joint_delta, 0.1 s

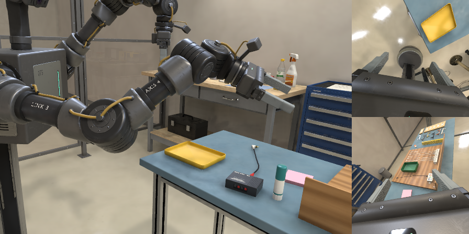R joints 79 22 -33 70 -46 -68 89, 834 -303 280, 90 -19 -39, -28 -94 -20, 110. L joints 141 4 -120 76 -84 55 150, 521 110 307, 0 0 -100, 0 -100 0, 110. Torso joints 626. Camera 554 -977 410, 2 96 -27, 100 -1 4

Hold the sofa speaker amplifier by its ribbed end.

R514429552434476373614500 L500499500499500501499500
